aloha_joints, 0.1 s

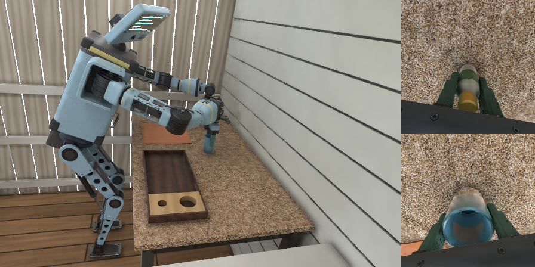R joints 92 26 -74 75 70 -92 46, 580 -171 64, -1 -1 -100, 0 -100 1, 63. L joints 91 10 -54 40 52 -92 22, 663 196 50, 1 1 -100, 0 -100 -1, 32. Torso joints 439. Base. Camera 142 -1357 699, 28 86 -43, 96 -24 13
[1.587, 0.181, -0.945, 0.698, 0.906, -1.599, 0.383, 0.29, 1.610, 0.453, -1.283, 1.311, 1.228, -1.614, 0.809, 0.58, 0.439, 0.000, 0.000, 0.000]

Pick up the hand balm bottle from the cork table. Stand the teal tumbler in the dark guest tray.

[1.603, 0.195, -0.934, 0.737, 0.911, -1.640, 0.397, 0.22, 1.633, 0.460, -1.269, 1.334, 1.242, -1.648, 0.821, 0.48, 0.439, 0.000, 0.000, 0.000]
